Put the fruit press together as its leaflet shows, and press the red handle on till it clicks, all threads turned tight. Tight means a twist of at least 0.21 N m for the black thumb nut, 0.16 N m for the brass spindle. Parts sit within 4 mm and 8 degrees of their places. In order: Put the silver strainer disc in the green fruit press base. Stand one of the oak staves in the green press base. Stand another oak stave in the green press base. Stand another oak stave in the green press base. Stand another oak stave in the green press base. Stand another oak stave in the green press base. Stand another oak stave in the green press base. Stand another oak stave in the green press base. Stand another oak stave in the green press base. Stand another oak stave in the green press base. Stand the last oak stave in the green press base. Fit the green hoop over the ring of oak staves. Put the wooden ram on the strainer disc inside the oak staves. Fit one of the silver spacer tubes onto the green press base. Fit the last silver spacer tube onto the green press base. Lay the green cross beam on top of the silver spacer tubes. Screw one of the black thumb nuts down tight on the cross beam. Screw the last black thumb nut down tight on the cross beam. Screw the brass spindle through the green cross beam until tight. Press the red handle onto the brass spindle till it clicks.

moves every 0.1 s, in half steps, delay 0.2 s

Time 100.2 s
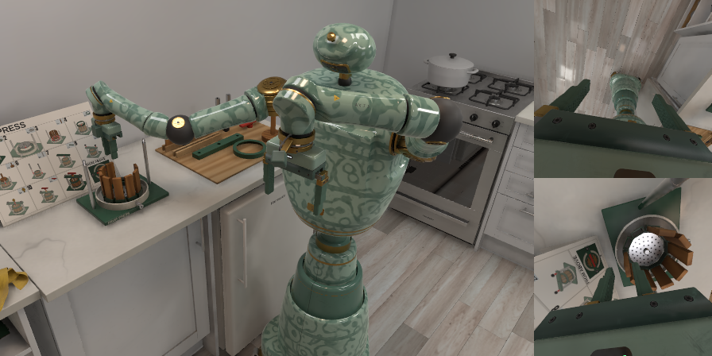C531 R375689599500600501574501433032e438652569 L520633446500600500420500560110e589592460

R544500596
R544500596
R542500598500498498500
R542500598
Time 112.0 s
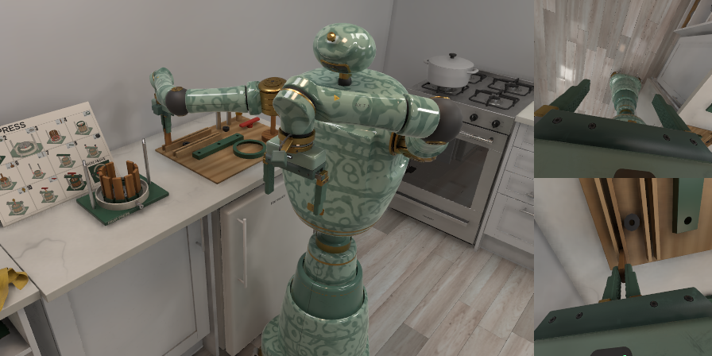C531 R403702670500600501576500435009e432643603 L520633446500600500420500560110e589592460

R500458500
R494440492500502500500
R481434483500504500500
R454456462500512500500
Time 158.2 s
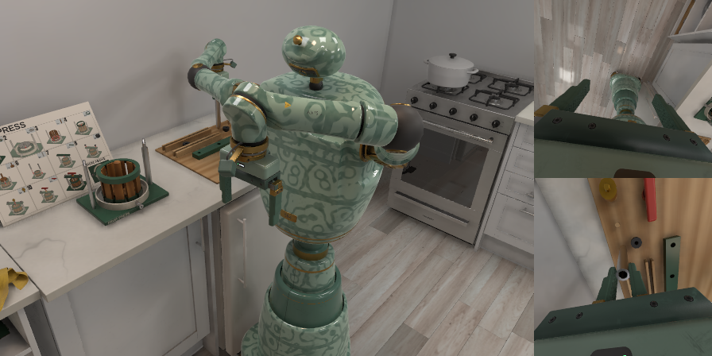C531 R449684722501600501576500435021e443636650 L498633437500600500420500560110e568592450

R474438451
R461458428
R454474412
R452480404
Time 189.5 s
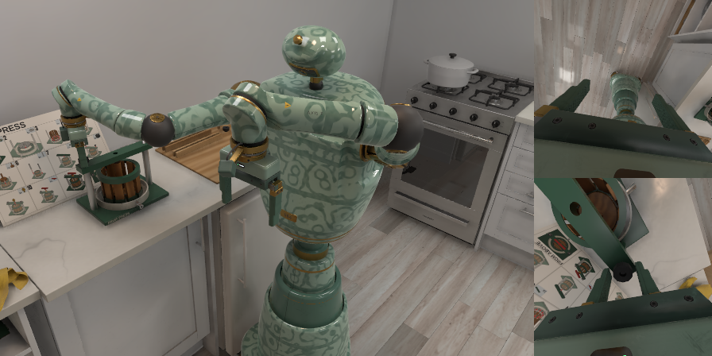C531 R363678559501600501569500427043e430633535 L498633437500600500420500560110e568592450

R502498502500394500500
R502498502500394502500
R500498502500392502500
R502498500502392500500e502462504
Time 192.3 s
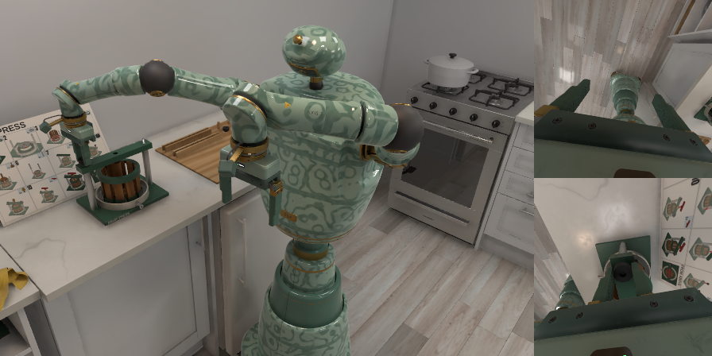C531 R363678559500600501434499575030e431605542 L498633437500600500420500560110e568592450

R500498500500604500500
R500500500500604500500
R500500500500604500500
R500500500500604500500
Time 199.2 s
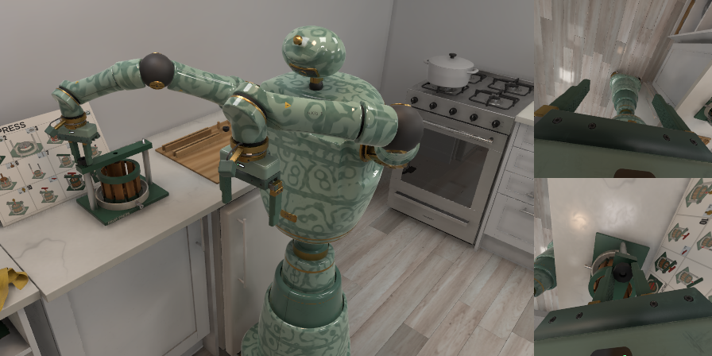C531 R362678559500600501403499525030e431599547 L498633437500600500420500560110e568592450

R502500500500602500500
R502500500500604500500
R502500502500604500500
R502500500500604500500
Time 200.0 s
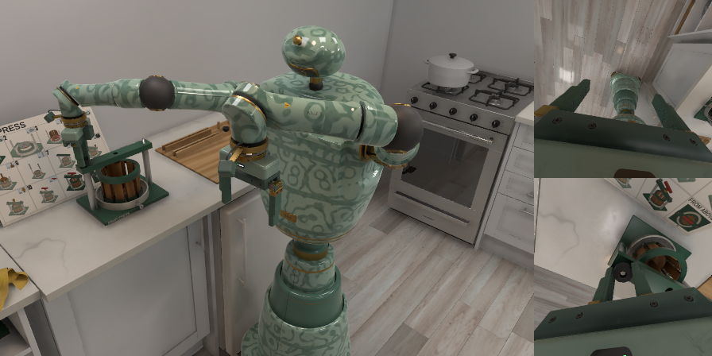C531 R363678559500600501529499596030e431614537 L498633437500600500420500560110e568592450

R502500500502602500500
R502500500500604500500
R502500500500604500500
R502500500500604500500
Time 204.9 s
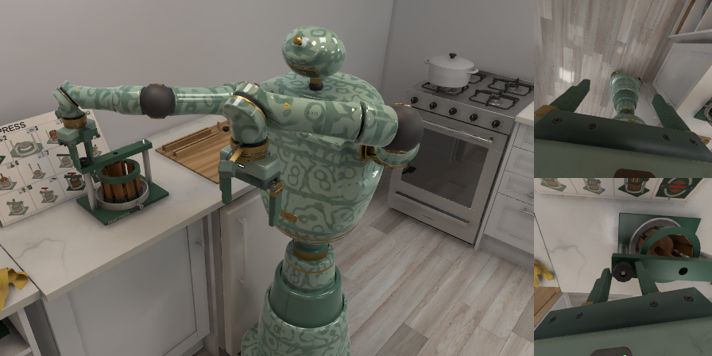C531 R363678559500600501514499599043e432613538 L498633436500600500420500560110e568592450

R502498502500394500500
R502498502500394500500e499458526
R500498500500394500500
R500498500500408500500
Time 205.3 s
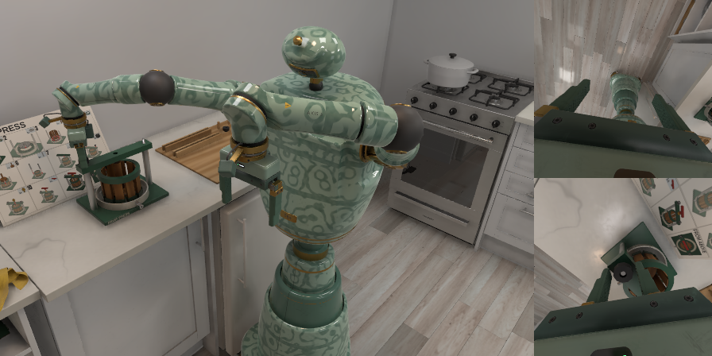C531 R363678559500600502446499584043e431605542 L498633436500600500420500560110e568592450

R500498500500432500500
R500498500500458500500
R500498500498482500500
hold
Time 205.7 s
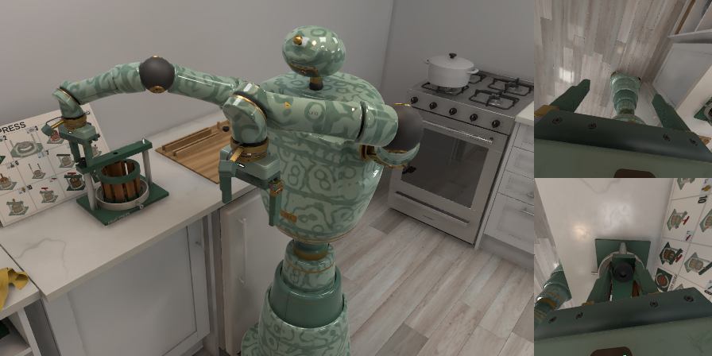C531 R362678559500600502407499536043e431600546 L498633436500600500420500560110e568592450

R502500502
R502500502500502500460
R502498500500500500460
R500498500500500500469
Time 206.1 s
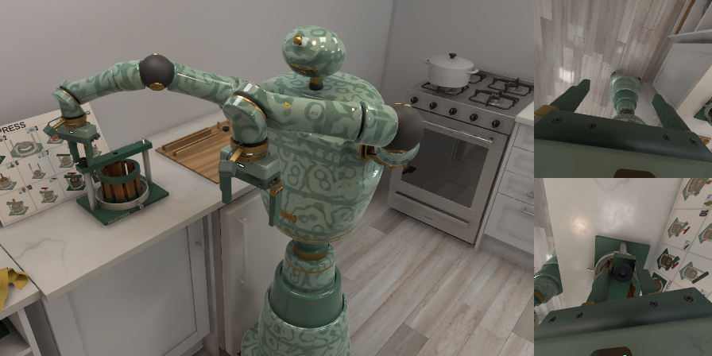C531 R362678559500600501405499532043e431600547 L498633437500600500420500560110e568592450

hold
R502498500500524500500
R502498500500566500500
R502500500500594500500
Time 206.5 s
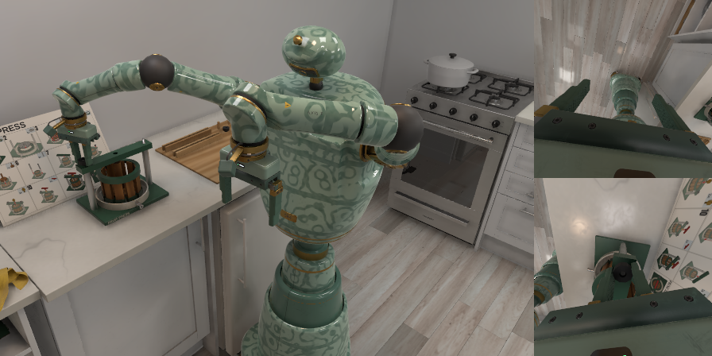C531 R362678559500600501408499539030e431600546 L498633437500600500420500560110e568592450

R502500500500600500500
R502500500500600500500
R502500500500602500500
R502500500500602500500
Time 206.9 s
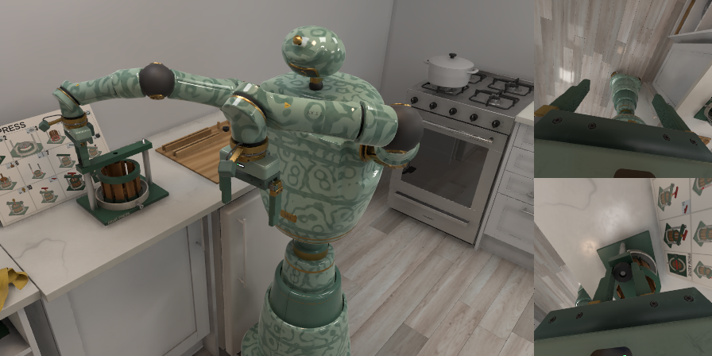C531 R363678559500600501450499587030e431607540 L498633437500600500420500560110e568592450

R502500500500602500500
R502500500502602500500
R502500500500602500500
R502500500500602500500
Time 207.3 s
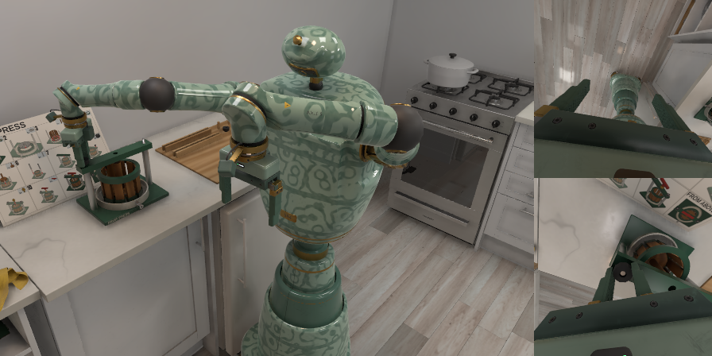C531 R363678559500600501526499596030e432615536 L498633437500600500420500560110e568592450

R502500500500602500500e500530492
R502500500500602500500
R502500500500602500500
R502500500500602500500
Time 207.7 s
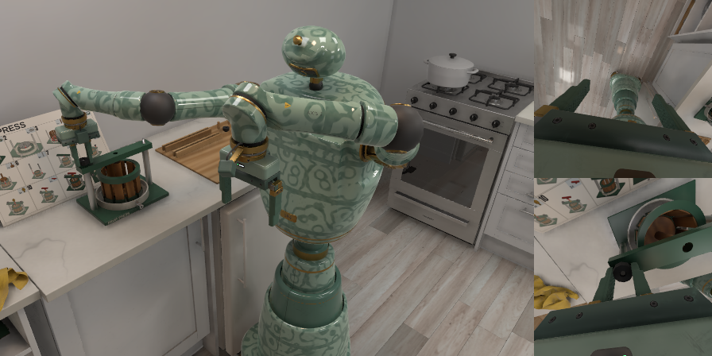C531 R363678559500600501591500541029e432622534 L498633437500600500420500560110e568592450

R502500500500602500500
R502500500500602500500
R502500500500602500500
R502500500500600500500e494524504
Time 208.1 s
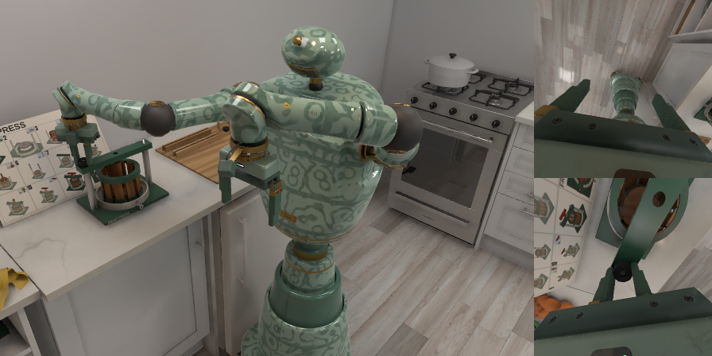C531 R363678559500600501593500464029e431630534 L498633437500600500420500560110e568592450

R502500500498600500500
R502500500498602500500
R502500500500604500500
R502500500500602500500
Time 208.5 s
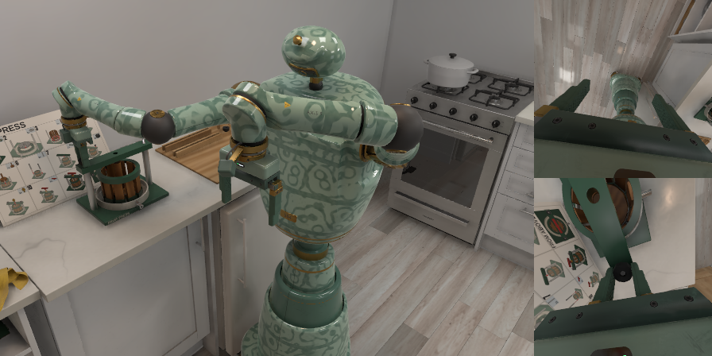C531 R363678559500600501541501409029e430637535 L498633437500600500420500560110e568592450

R502500500498602500500
R502500500500602502500
R502500500500602502500
R502500500498602502500
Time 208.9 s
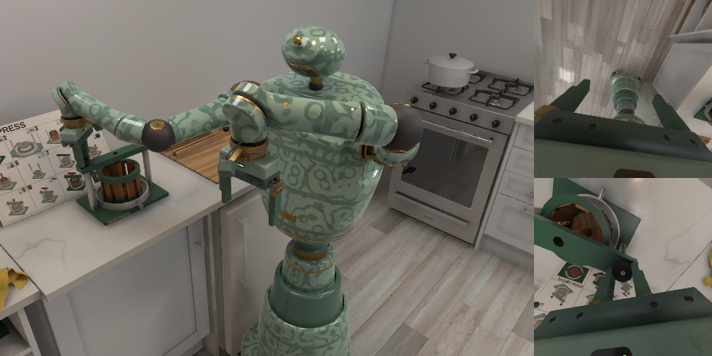C531 R363679559500600502465502407029e429644537 L498633437500600500420500560110e568592450

R502500500498602502500
R502500500500578502500
R500500500500536502500
hold
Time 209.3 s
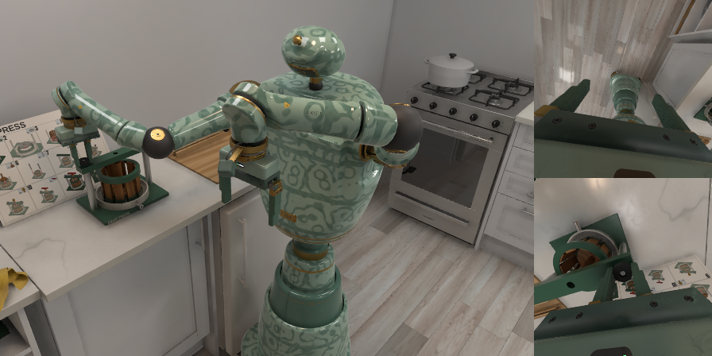C531 R363679559501600502412502452029e428650541 L498633437500600500420500560110e568592450

hold
R500500498498500502500
R500500498498500502514
hold
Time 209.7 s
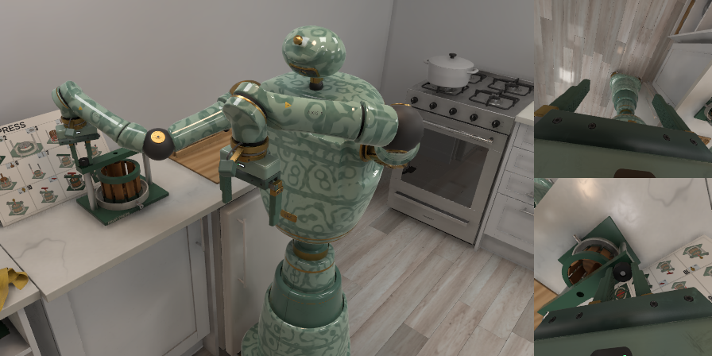C531 R363679559501600502410502456029e427651541 L498633437500600500420500560110e568592450

hold
hold
R502498504500476500500
R500498504500432500500
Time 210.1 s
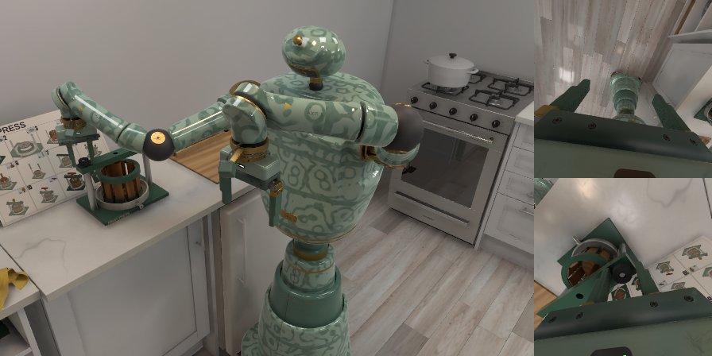C531 R363679559500600501411501454043e428651541 L498633436500600500420500560110e568592450

R500498502500402500500e507466482
R500498500500394500500
R500498498500394500500
R502498500502394500500
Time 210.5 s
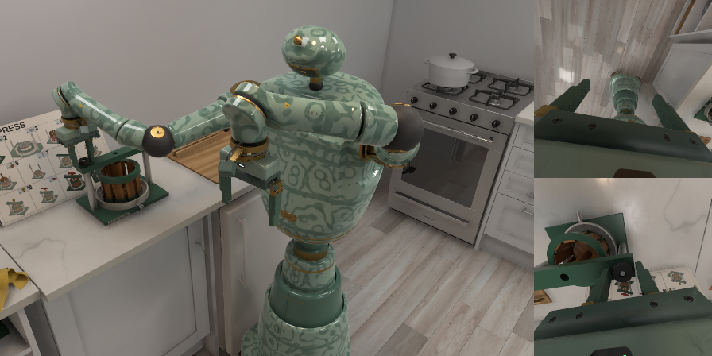C531 R362679559500600501464501407043e429645538 L498633436500600500420500560110e568592450

R502498500502396502500
R502498500500396500500
R502498500500394500500
R502498502500394500500
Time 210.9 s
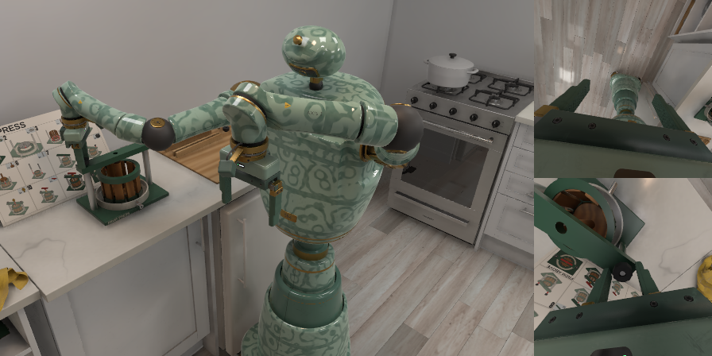C531 R363679559500600501534501406043e430638535 L498633436500600500420500560110e568592450

R502498502502394500500e506462494
R500498500502394500500
R500498500500394500500
R502498502500396500500
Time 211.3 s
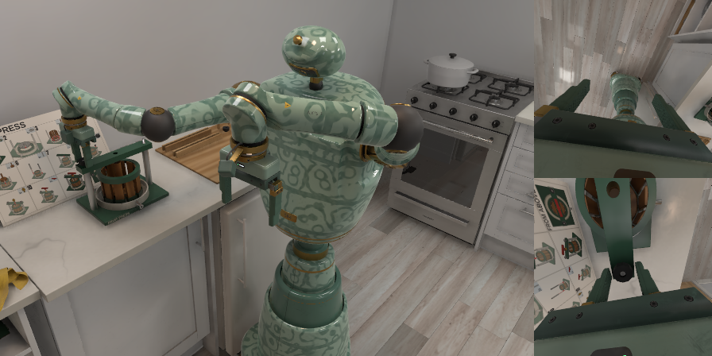C531 R363679559500600501592500461043e431630534 L498633436500600500420500560110e568592450

R502498502500396502500
R502498502500394502500
R502498502502394500500e502460506
R500498500502394500500
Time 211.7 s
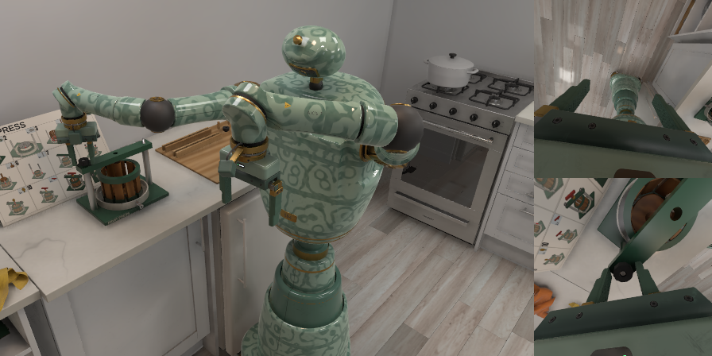C531 R363678559500600501592500540043e431623535 L498633436500600500420500560110e568592450

R500498500500394500500
R502500502500394500500
R500498502500396500500
R500498502500396500500
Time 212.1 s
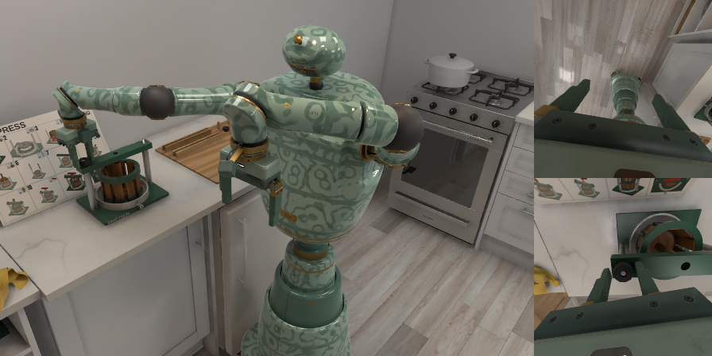C531 R363679559500600501533499594043e431615537 L498633436500600500420500560110e568592450

R500498502500394500500
R500498502500394500500e499462522
R502498502500394500500
R502498500500394500500
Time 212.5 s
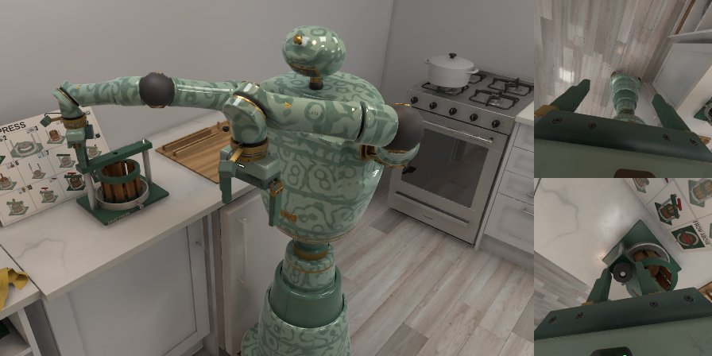C531 R362678559500600501446499584043e431607541 L498633436500600500420500560110e568592450

R500498500500408500500
R500498500500430500500
R500498502500458500500
R500500502500484500500
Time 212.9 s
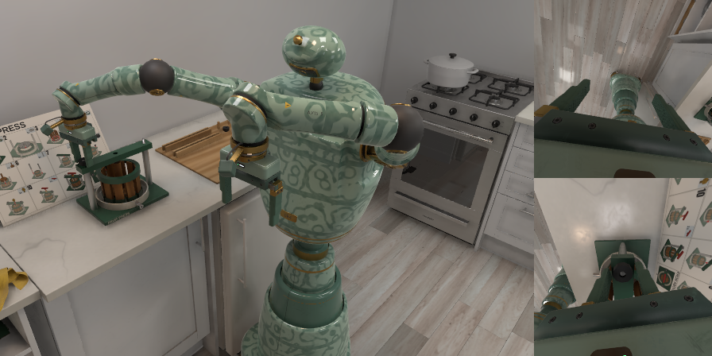C531 R362678559500600502408499539043e431601545 L498633437500600500420500560110e568592450

hold
hold
R502498500500500500460
R502498500500500500460
R502498500498500500465
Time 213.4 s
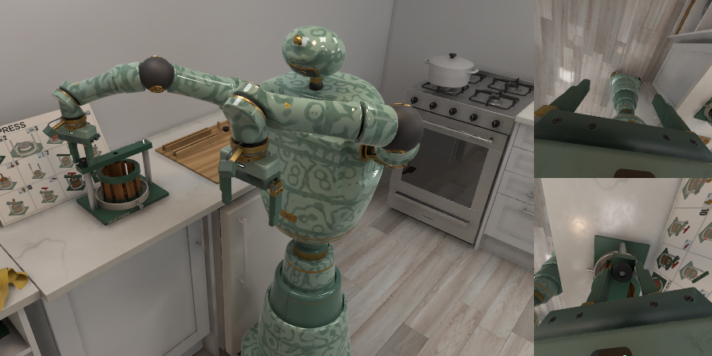C531 R362678559500600502405499532043e431601546 L498633436500600500420500560110e568592450

R500498502
R500498502500526500500
R500500502500568500500
R502500502500598500500
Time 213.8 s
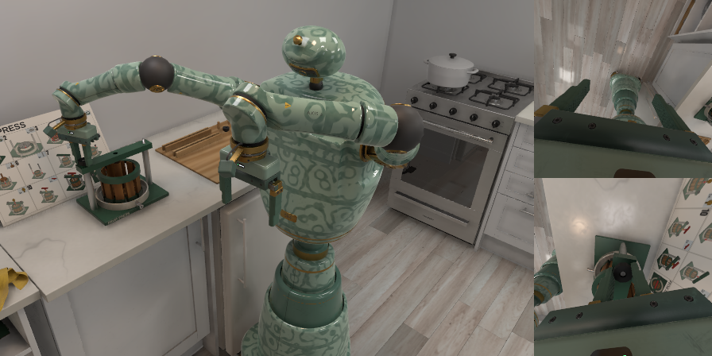C531 R362678559500600501406499535029e431601545 L498633436500600500420500560110e568592450

R502500502500608500500
R502500502500608500500
R502500502500606500500e503530482
R502500502500608500500
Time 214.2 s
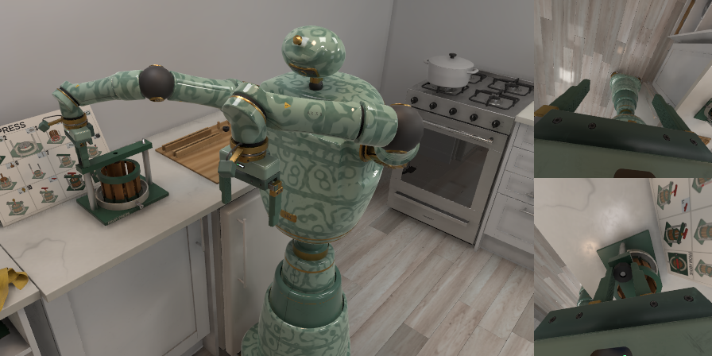C531 R363678559500600501463499593029e431608540 L498633436500600500420500560110e568592450

R502500500500608500500
R502500500500606500500
R502500500500606500500
R502500500500608500500
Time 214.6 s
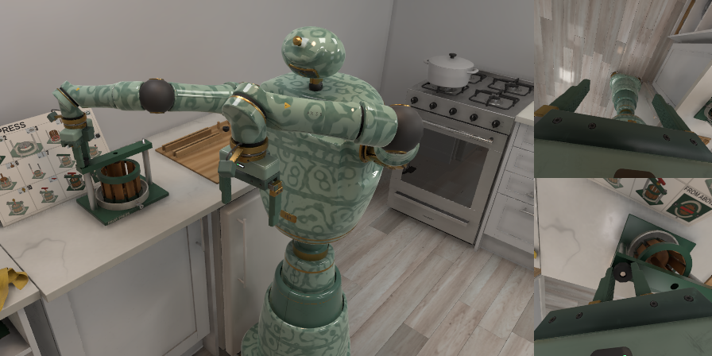C531 R363679559500600501542499591029e431616536 L498633437500600500420500560110e568592450

R502500500500608500500
R502500500500606500500e500532494
R500500500500606500500
R500500500500606500500
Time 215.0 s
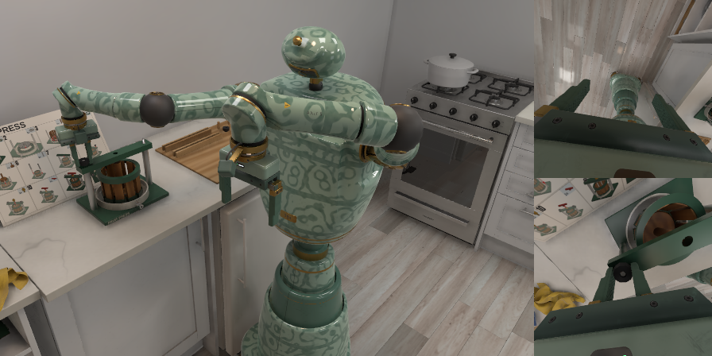C531 R363679559500600501592499540029e431624534 L498633437500600500420500560110e568592450

R500500500500606500500
R500500500500608500500
R500500500500608500500
R500500500500606500500e496530504
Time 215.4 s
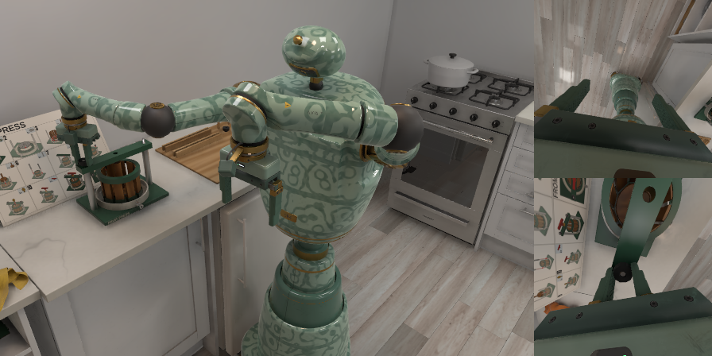C531 R363679559500600501587500450029e431632534 L498633437500600500420500560110e568592450

R500500500500606500500
R500500500500608500500
R500500500500608500500
R498500500500606500500
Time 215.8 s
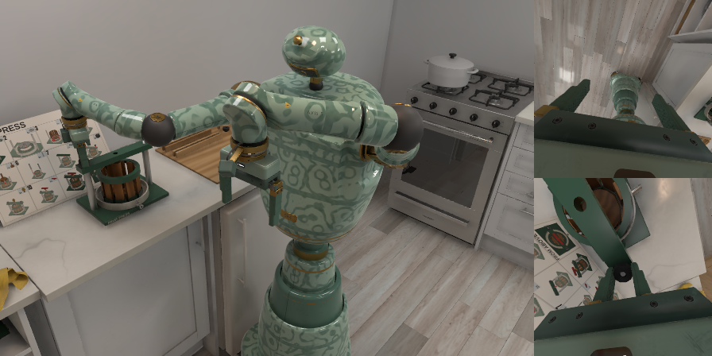C531 R363679559500600501523501403029e430639535 L498633437500600500420500560110e568592450

R498500502500606500500
R498500502500582500500
R498500500500540500500
hold
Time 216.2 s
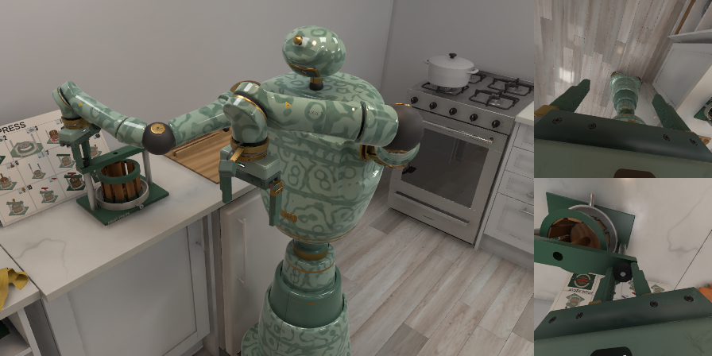C531 R363679559500600501456501410029e429646538 L499633437500600500420500560110e568592450

hold
hold
R498500500500504500517
hold
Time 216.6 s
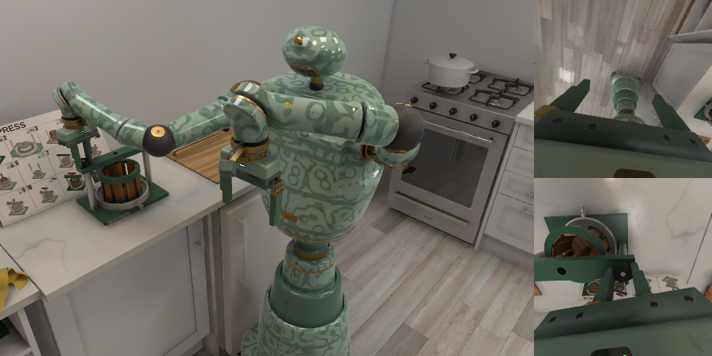C531 R363679559500600501448501414029e428646538 L499633437500600500420500560110e568592450

hold
R502498504
R502486504
R502468502
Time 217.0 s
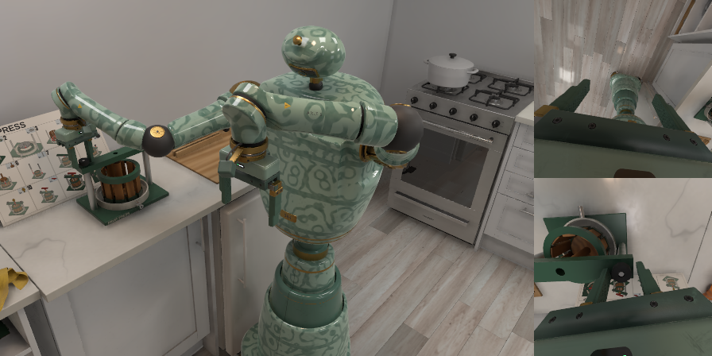C531 R362679559501600501447501415046e428647539 L498633436500600500420500560110e568592450

R505460512500494500508
R511462532500484500500
R518474551500474500500e502462494
R521492565500466500500e504472496
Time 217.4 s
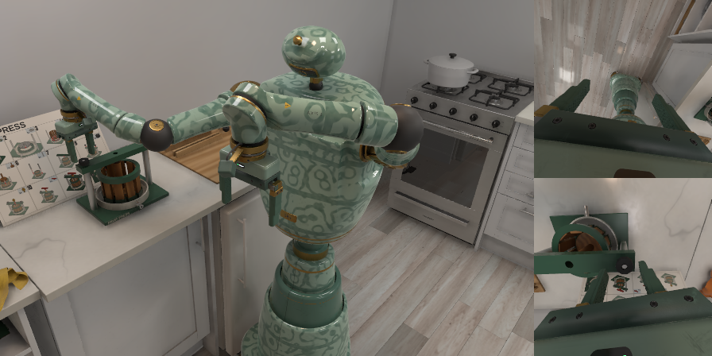C531 R364672562500600501452501412054e428640538 L498633436500600500420500560110e568592450

R523504571502462500500e498480502
R523506573502462500500
R523506573502462500500
R525506573502462500500
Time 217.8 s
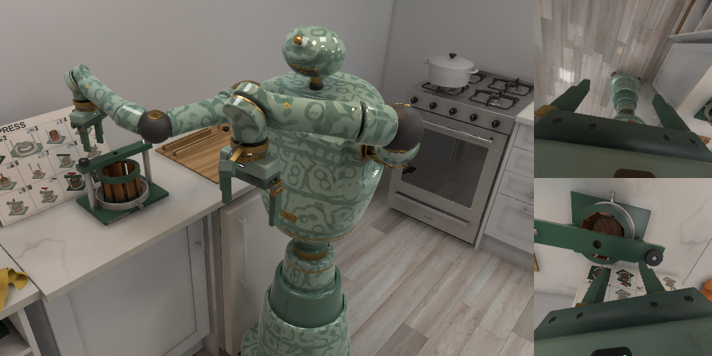C531 R368671577500600501477501403054e427634538 L498633436500600500420500560110e568592450

R525506573502464500500
R523508573502464500500
R525508573502462498500
R527508571502462498500
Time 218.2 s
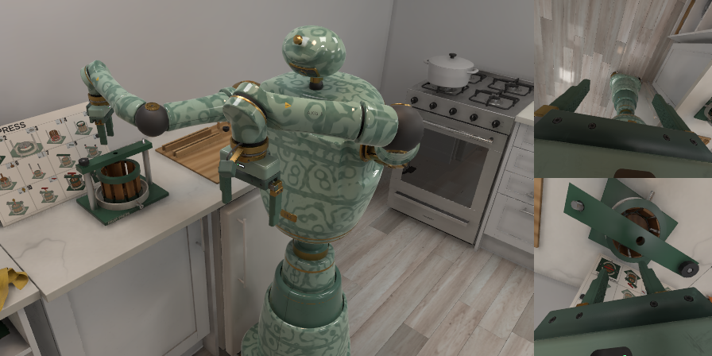C531 R374673595500600501510501400054e425630542 L498633436500600500420500560110e568592450

R527508569500464500500
R527510569500464500500e483472533
R527510571502462500500
R529512569502462500500
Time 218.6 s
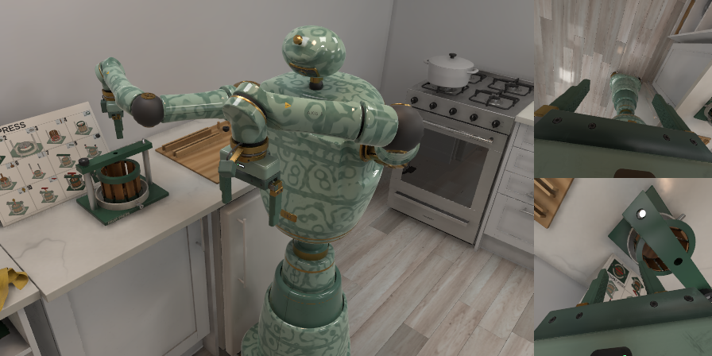C531 R380675608500600501534501406054e421625549 L498633436500600500420500560110e568592450

R531512567502464500500
R531512567502464500500
R533514567502464500500
R533516567500462500500
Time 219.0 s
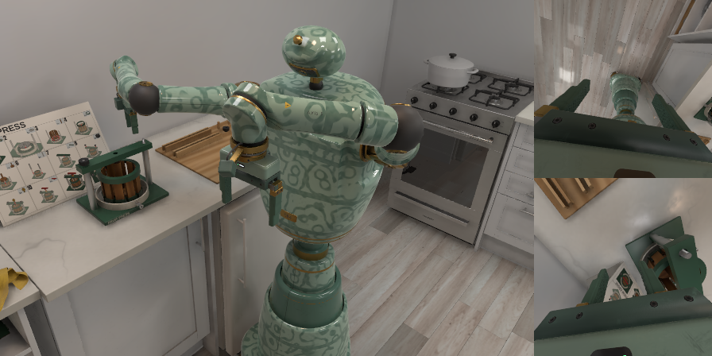C531 R386678623500600501560501420054e417621557 L498633436500600500420500560110e568592450

R535518567500462500500
R537518566502464500500
R537518564502464500500
R537520562502462500500
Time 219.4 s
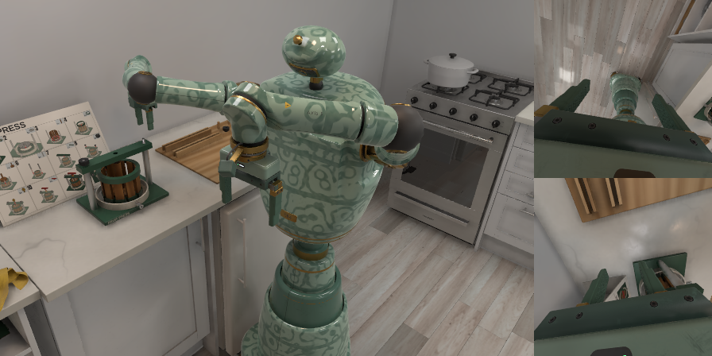C531 R394682638500600501580500440054e415617569 L498633437500600500420500560110e568592450

R539522562502462500500e495486558
R541524562502464500500e497488558
R543524562502464500500e499490562
R545526562502464500500e501494564
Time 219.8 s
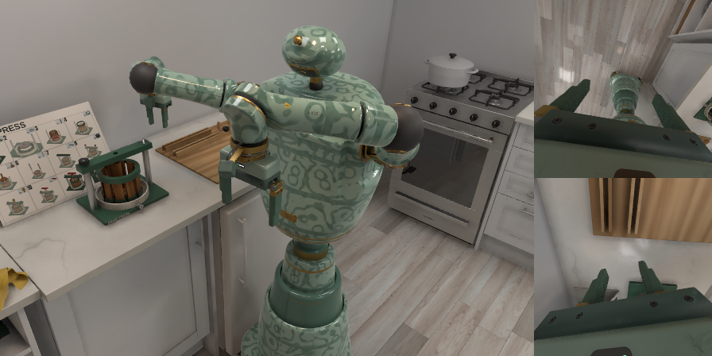C531 R403687652500600501594500466054e413614582 L498633437500600500420500560110e568592450

R545526560500464500500e501504564
R545526560500462500500e503508562
R545528560502462500500e507506564
R547528560502464500500e511506566
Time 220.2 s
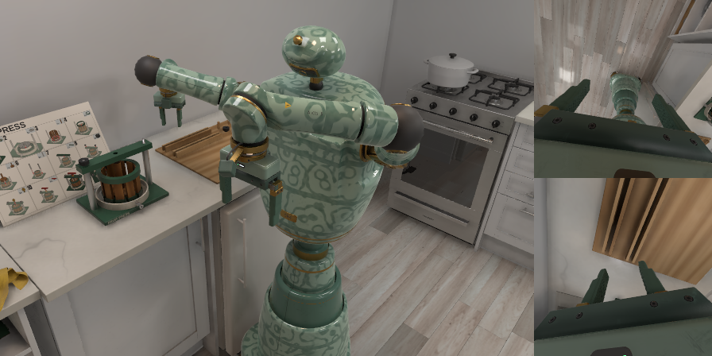C531 R412693665500600501600500494054e414614596 L498633437500600500420500560110e568592450

R547528560502464500500e513512567
R545528560502462500500
R545530560502462500500
R545532560502464500500
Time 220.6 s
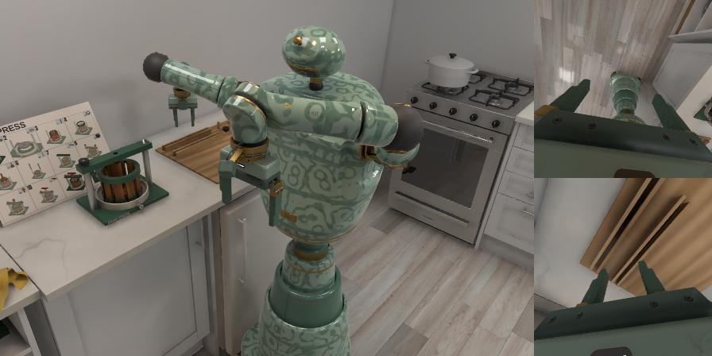C531 R424701680500600501596499527054e417617611 L498633437500600500420500560110e568592450

R536536548502472500500
R521540529500482500500
R511530514500492500500
R504514504
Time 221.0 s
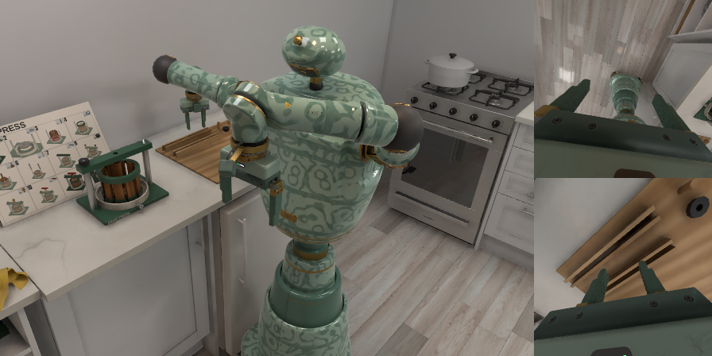C531 R430709689501600501590499544054e420623623 L498633437500600500420500560110e568592450

hold
R500498500
hold
B496502500
B485506500
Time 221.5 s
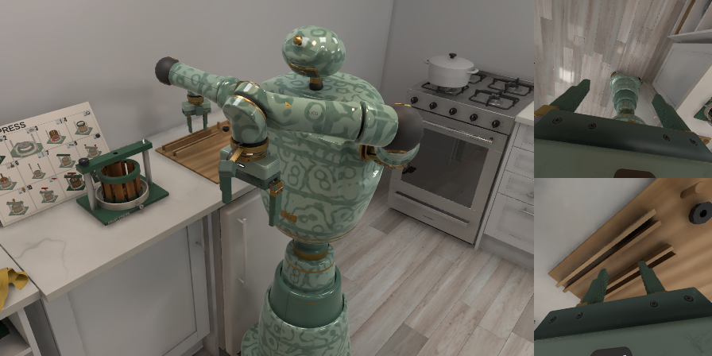C531 R431710689501600501590499544054e421624624 L498633437500600500420500560110e568592450

B473511500
B465515500
R508498504500498502500 B463515500
B470512500
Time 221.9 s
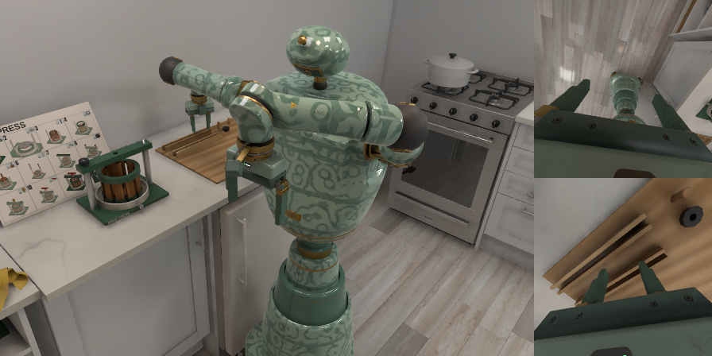C531 R441710695501600502590499544054e431624629 L508633442500600500420500560110e578592456

B483507500
B490502500
B484497500
B473494500
